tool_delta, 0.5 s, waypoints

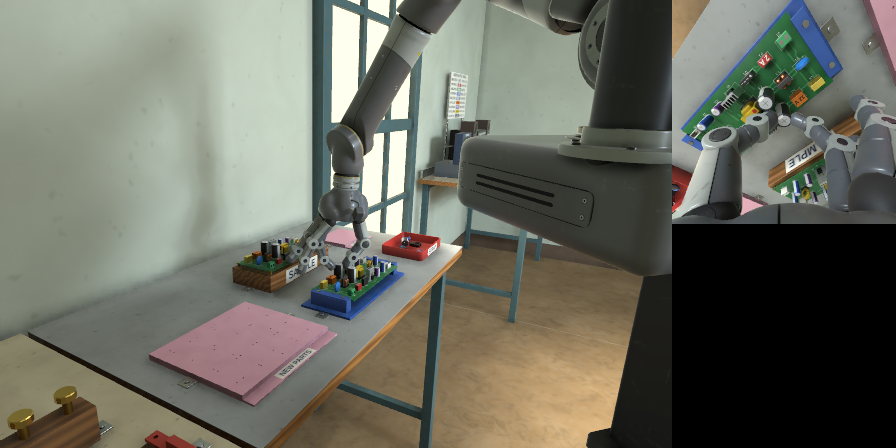R 12 356 966, -7 100 -1, -96 -7 -26, 14, tips 0 -20 175, 30 94 176, 0 18 178, -30 108 170. Base. Camera 419, 0 26 96, 100 -1 0

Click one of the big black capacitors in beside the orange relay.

R500500506500500500486t500523489i500500500m500465481r500500500 B500500500
